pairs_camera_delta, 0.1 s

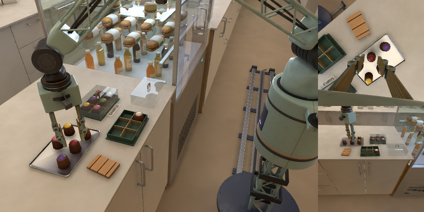R -329 118 949, 0 79 61, -89 27 -36, 54. Base. Camera 748, 1 -79 -61

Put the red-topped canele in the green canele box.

position x=+0 y=+11 z=+9 rotation rx=+0.0 ry=-0.1 rz=+0.1 | base forward=+0 left=+0 turn_left=+0.0
